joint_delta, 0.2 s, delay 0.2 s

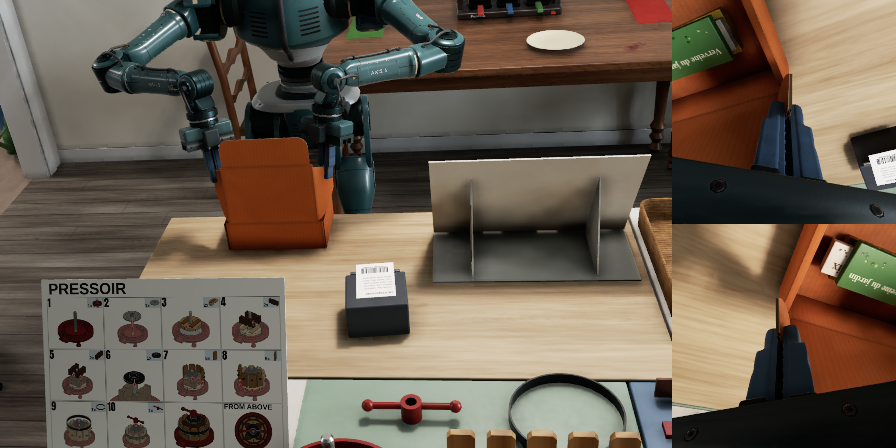R joints 74 36 -77 97 70 -84 27, 516 -128 173, 21 9 -97, -53 85 -3, 2. L joints 75 35 -78 96 70 -83 26, 520 124 173, 21 -10 -97, 55 84 3, 2. Torso joints 430. Base. Camera 2100 371 1021, -84 -13 -52, -9 99 -9

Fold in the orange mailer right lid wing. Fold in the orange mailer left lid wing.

R463464487590340445985498 L454469499597333445983498 B500500500
